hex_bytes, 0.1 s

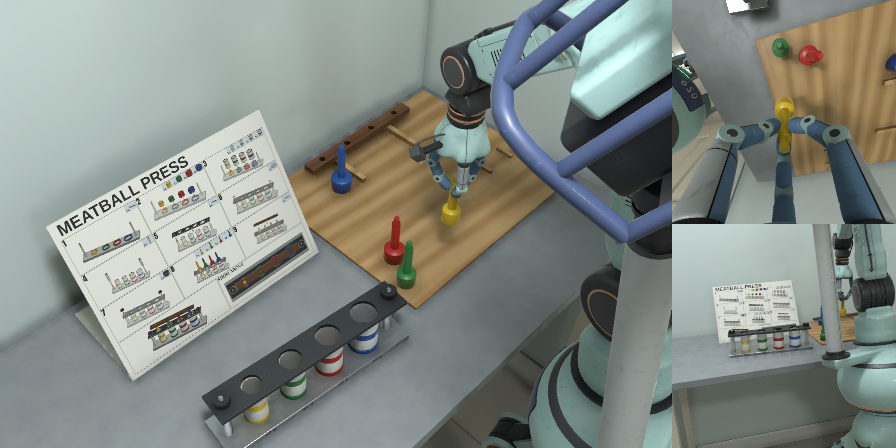R 200 923 965, 0 100 1, -1 -1 100, 10, tips 0 -12 146, 12 7 146, -11 6 146. Base. Camera 1128, 0 73 69, 100 0 0

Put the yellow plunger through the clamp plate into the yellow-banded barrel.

8D772D7BC800800800FFF800800800800800800800800800800800800
